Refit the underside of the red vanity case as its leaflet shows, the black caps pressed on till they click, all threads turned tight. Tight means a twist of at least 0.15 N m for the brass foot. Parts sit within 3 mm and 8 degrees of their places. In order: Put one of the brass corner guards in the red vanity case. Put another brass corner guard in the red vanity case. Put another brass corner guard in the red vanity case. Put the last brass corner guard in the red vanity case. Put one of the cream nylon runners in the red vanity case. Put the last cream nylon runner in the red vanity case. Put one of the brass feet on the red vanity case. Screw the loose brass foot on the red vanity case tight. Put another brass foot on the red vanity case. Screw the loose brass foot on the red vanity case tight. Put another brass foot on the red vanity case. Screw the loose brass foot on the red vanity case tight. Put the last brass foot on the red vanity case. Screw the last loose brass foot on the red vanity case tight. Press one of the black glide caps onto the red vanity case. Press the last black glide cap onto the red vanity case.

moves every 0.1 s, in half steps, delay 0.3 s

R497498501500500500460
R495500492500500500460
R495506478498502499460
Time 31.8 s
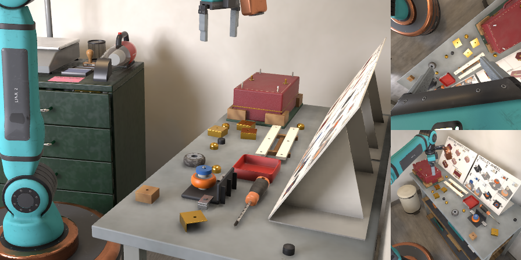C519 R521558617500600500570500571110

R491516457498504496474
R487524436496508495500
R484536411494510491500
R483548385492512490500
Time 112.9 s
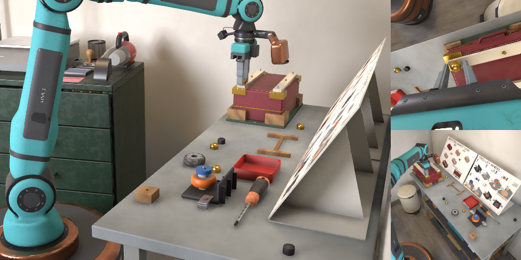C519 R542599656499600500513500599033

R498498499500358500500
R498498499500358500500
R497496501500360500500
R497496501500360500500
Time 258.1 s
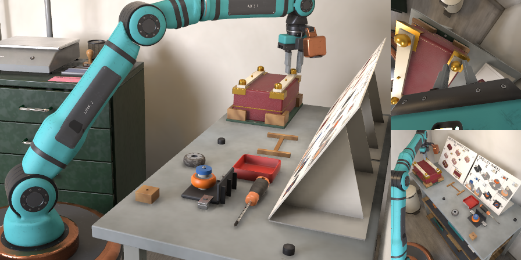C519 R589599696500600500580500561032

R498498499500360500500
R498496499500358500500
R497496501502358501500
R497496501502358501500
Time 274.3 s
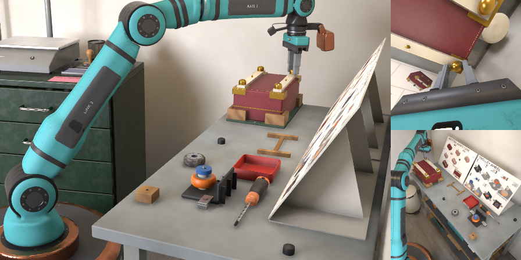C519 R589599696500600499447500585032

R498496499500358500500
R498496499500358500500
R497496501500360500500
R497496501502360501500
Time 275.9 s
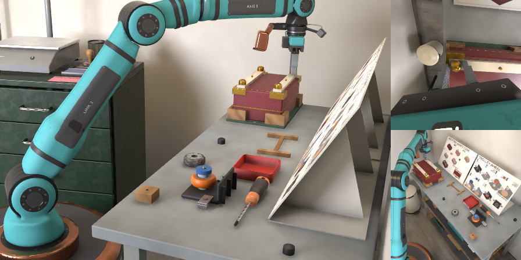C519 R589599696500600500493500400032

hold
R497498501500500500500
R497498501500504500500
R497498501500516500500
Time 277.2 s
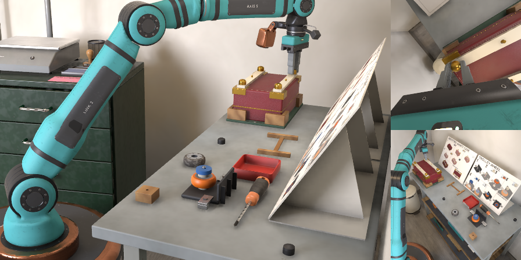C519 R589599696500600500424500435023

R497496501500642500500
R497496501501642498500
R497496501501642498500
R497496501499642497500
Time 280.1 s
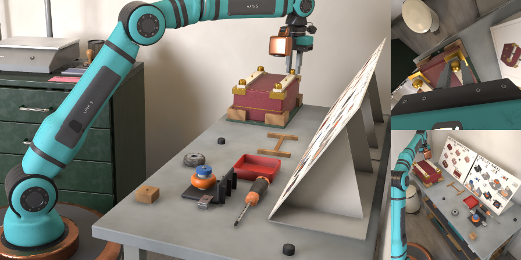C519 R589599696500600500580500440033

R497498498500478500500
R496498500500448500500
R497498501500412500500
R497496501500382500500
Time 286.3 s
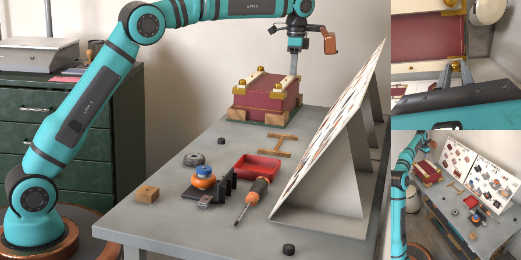C519 R589600696500600500540500592023

R497496501499582502500
R497496501500572500500
R498496499500558500500
R496496500500544500500
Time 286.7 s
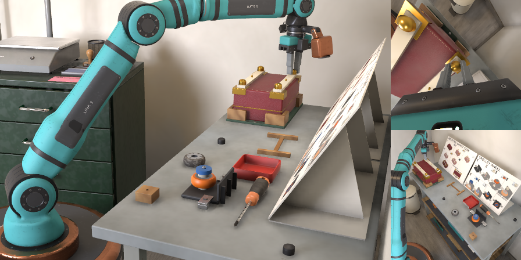C519 R589600696500600500589500545023

R496496500500532500500
R496496500500526500500
R496496500500526500500
R497496498500526500500
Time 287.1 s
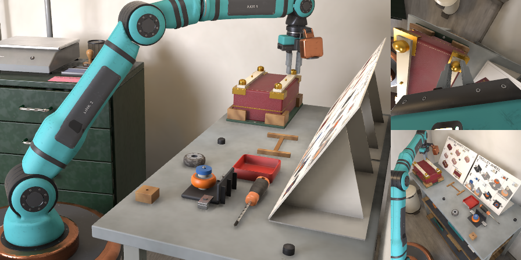C519 R589600696500600500598500521022

R497496498500526500500
R497496498500524500500
R497496501499524502500
R497496501499526502500
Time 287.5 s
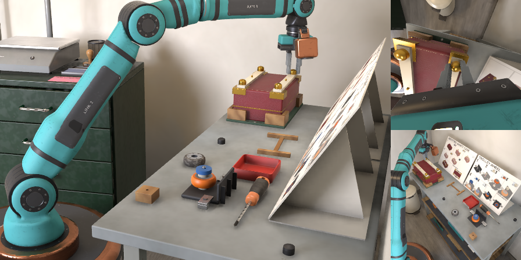C519 R589600696500600500600500507022

R497496501500526500500
R497496501500524500500
R497496501500518500500
hold
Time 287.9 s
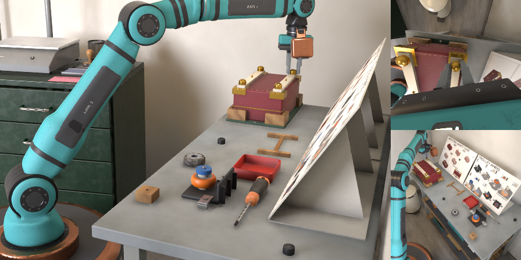C519 R589600696499600500600501494023

hold
hold
hold
R497496498500502500513
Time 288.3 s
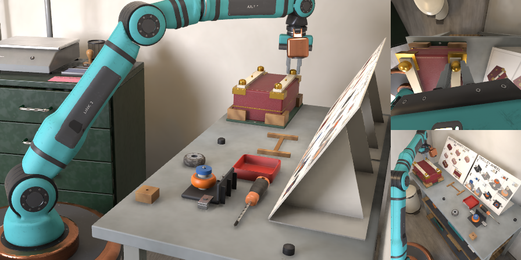C519 R589600696499600500599501485023

hold
hold
R497496501
hold
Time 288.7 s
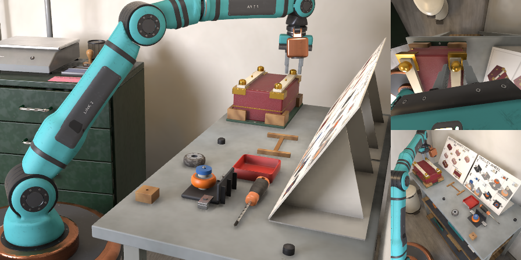C519 R589600696499600500599501485036

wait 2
R495472497499498497500
R490450489499494497500
R469444458501478494500
R445458425501460491500
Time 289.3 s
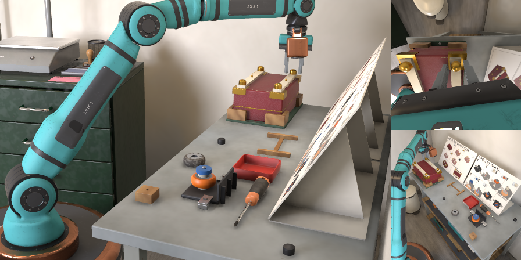C519 R589599696499600500599501484036

R424478393501444487500
R412490379500434484500
R408498374499430483500
R407502371497430482500
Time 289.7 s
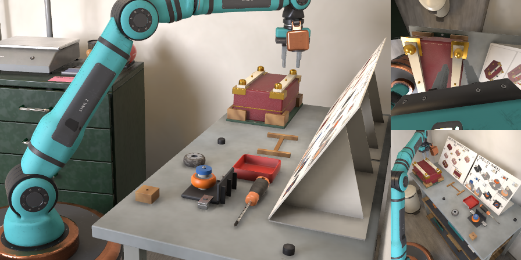C519 R583592687504600501600496502036

R407502371494430482500
R407502369494430482500
R406502370493430481500
R407502369491430480500
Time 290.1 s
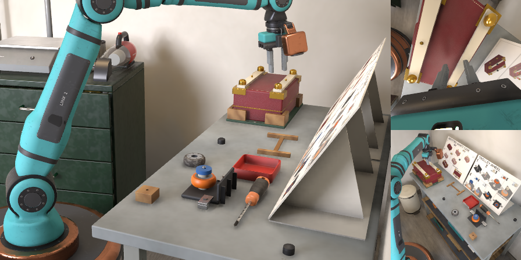C519 R567593664513599504589486544036

R406502370489432479500
R407502371486432480500
R407502371486432480500
R407502371484432481500
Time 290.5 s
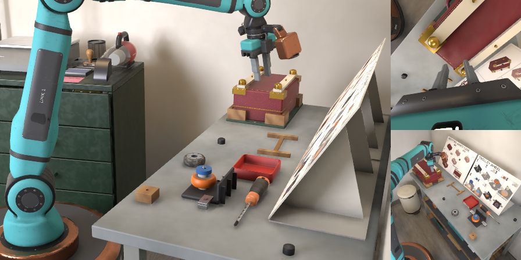C519 R552594643522597506563481575036

R406502370482432480500
R407504371480434479500
R410516375480434479500
R416534384478434478500
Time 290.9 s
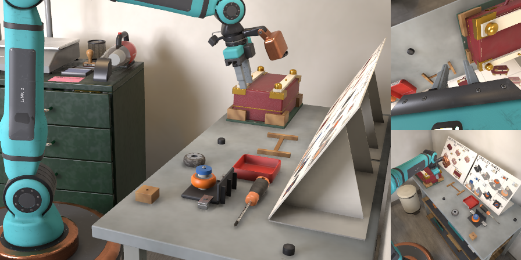C519 R540594624529595508533482593036

R431562405479438480500
R448584428481446481500
R468590457485460486500
R481580477487472490500
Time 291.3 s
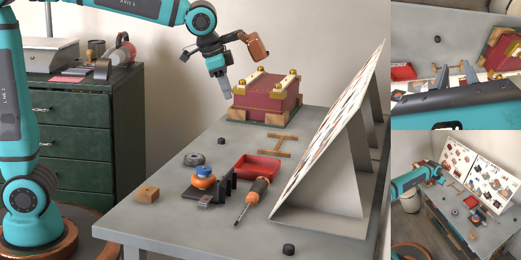C519 R525601604538592510491493599036

R492552490
hold
R498508499498498499500
hold
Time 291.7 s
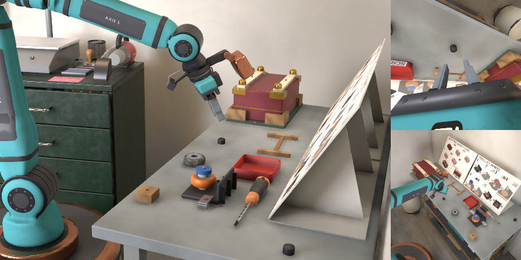C519 R522613600541590511476499597036

R497498501
hold
R502508501
R510528503
R516548505
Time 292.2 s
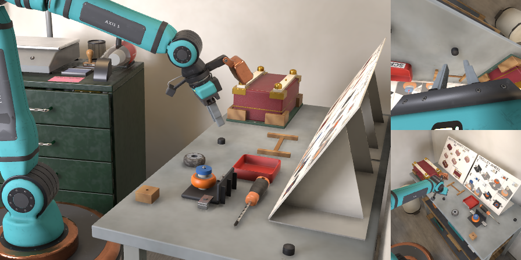C519 R522614600542590510475500597036

R516560505
R511558505
R505552503
R501536503
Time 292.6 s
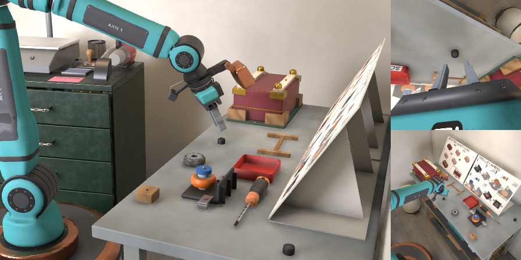C519 R525621600541590510475500597036

R497522501
hold
hold
hold
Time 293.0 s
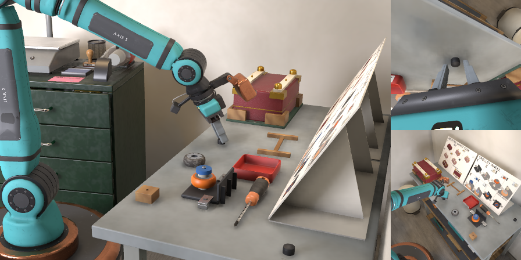C519 R525627601542590510475500597036

R498498499501500498464
hold
hold
R499496502500500500500
hold
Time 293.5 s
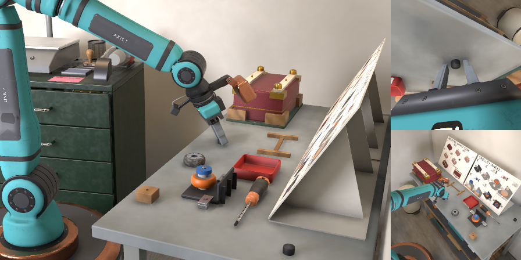C519 R525628600542590511475500597021

hold
hold
hold
R498472499
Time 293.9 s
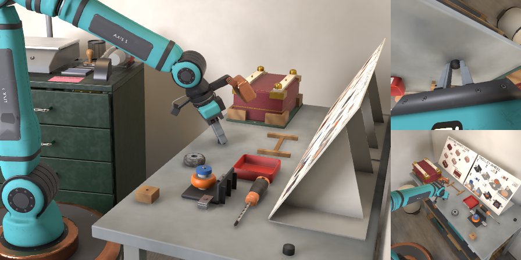C519 R525628601542590511475500597021

R501442503
R510410522
R523394547
R543400580
R559416608
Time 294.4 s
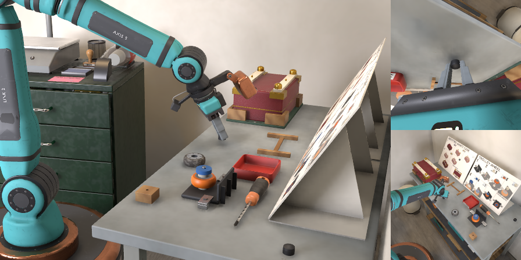C519 R526621601542590511475500597021

R569432626
R575438634
R574440636
R576440637
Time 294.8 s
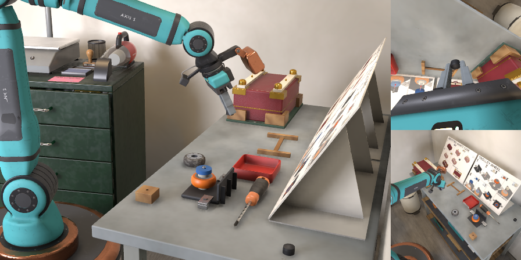C519 R536606619542590510475501597021

R574440636
R574440636
R574440636
R578440634
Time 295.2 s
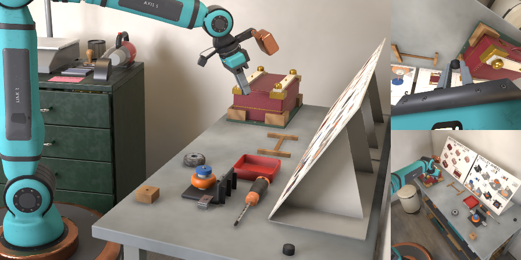C519 R547598638542590510475501597021

R591446623
R604458610
R615480584
R612502558
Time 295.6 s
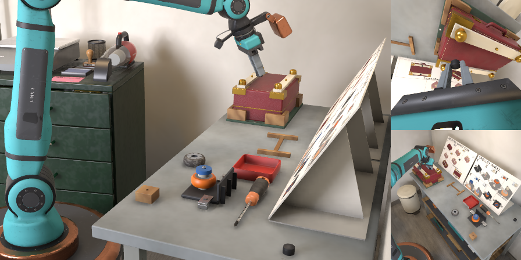C519 R562588661542590510475500597021

R584524532
R547538515
R519530504
hold
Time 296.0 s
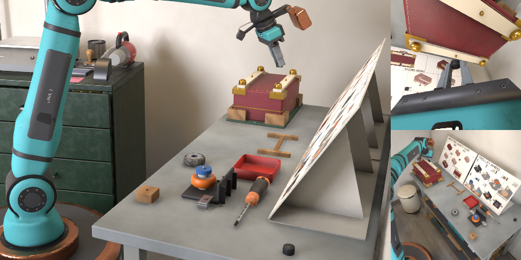C519 R579589671541590510475500597021

R500506500
hold
hold
hold
